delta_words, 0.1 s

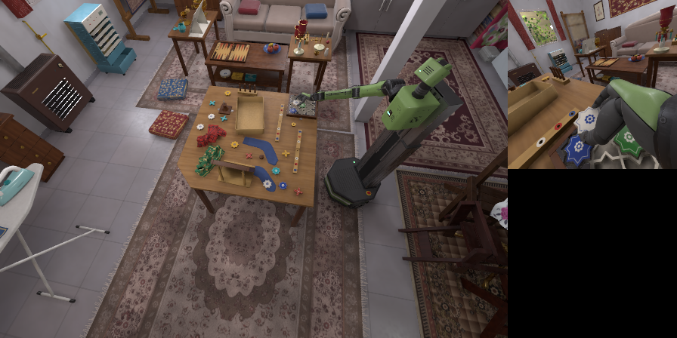R 352 1390 1474, -72 67 -18, -26 -3 96, 33, tips 15 14 124, 15 78 125, 7 45 63, -11 43 56. Base. Camera 1482, -2 87 49, 100 3 0

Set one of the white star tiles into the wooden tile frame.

R left 7 down 18 away 32 cw 3 tipright 1 close 15t502518497i503482497m500500500r500500500 B500500500
